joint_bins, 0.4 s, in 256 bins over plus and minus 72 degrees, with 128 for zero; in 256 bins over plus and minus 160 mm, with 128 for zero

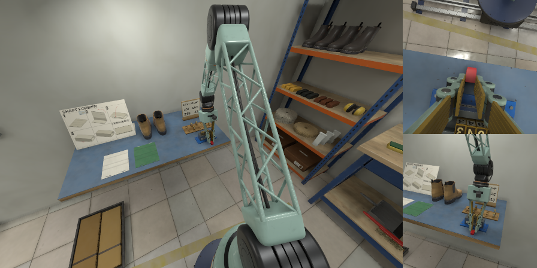R joints 15 50 97 -6 47 -12, 732 -214 871, -26 -1 -97, -3 100 0, 19. Torso joints 162. Camera 57 175 1600, 69 -31 -66, -42 -91 0

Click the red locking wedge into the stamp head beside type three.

128 127 128 128 129 128 0 128
